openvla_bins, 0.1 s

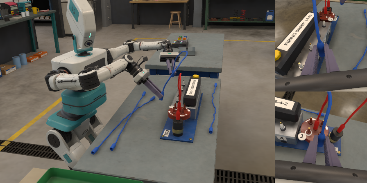R 124 20 1608, 71 70 0, -27 28 -92, 17. L 228 -122 1939, 9 79 -60, -99 2 -13, 17. Base. Camera 826, -4 -92 -38

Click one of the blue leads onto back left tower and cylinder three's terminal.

134 123 139 128 142 130 0 128 132 120 125 123 129 0 128 128 128
